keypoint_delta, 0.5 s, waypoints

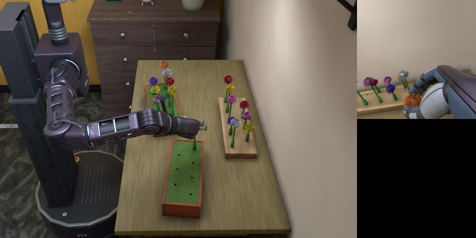R 58 774 880, 28 60 75, 94 0 -35, 24, tips 14 21 105, 20 55 106, 5 61 106, -9 36 47, -19 35 43. Base. Camera 965, 0 65 76, 100 0 0

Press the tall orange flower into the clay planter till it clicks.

R500497501511501495487501504t499499500i500501500m500501500r500500500l500499500 B500500500
